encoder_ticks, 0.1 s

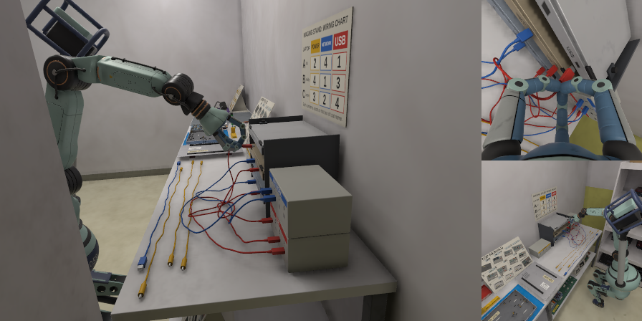R joints 16 1 92 25 33 33, 612 -104 217, 69 0 -73, 33 -89 31, 0, tips 0 -9 133, 4 3 131, -8 6 134. Torso joints 48. Base. Camera 536 -974 448, 8 95 -31, 99 -10 -6
2224,2057,3100,2327,2423,2429,0,0,-9,133,4,3,131,-8,6,134,48,0,0,2048

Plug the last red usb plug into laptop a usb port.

2217,2062,3092,2304,2413,2468,0,0,-2,128,-3,-1,126,1,-1,126,48,0,0,2048
